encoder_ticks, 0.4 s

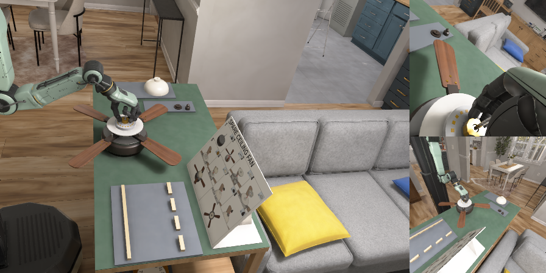R joints 17 -6 126 8 -84 -11, 498 -78 147, 0 0 -100, 100 -7 0, 23, tips 20 36 148, 31 78 150, 8 78 149, -14 52 67. Torso joints 784. Base. Camera 172 -1248 1014, 43 68 -60, 89 -42 16
2241,1978,3482,2140,1094,1918,23,20,36,148,31,78,150,8,78,149,-14,52,67,784,0,0,2048

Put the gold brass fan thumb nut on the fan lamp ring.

2103,1975,3481,1855,1067,2328,8,21,52,144,30,72,148,7,70,146,-14,52,67,784,0,0,2048
